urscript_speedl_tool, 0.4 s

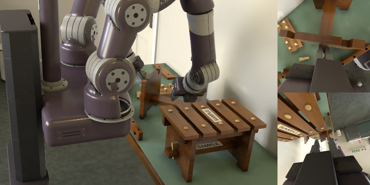R 163 546 1166, -19 68 71, -98 -6 -20, 32. L 58 704 1622, 54 84 -3, -40 22 -89, 11. Base. Camera 842, 2 42 91, 100 -5 0

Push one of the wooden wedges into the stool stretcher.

speedl(in_tool([0.000, 0.000, 0.000, 0.00, 0.00, 0.00]), a=5) # right
rq_move(168) # right
speedl(in_tool([-0.006, -0.015, 0.008, -0.20, 0.01, -0.11]), a=5) # left
rq_move(255) # left
set_base([0.000, 0.000, 0.000])
